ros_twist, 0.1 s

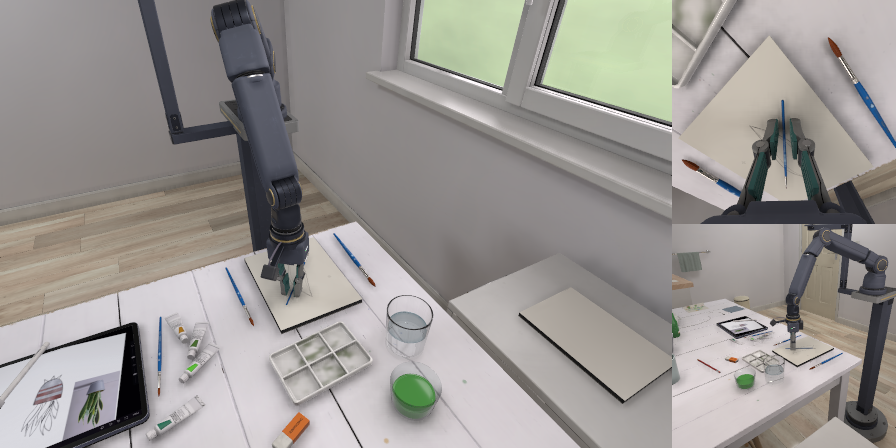R 561 -113 26, 0 0 -100, -64 -77 0, 15. Camera 1123 -309 600, -72 38 -57, 46 89 1

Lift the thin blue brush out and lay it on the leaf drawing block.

twist: {linear: {x: 0.000, y: 0.000, z: 0.000}, angular: {x: 0.00, y: 0.00, z: 0.00}}
gripper: {position: 0.017}
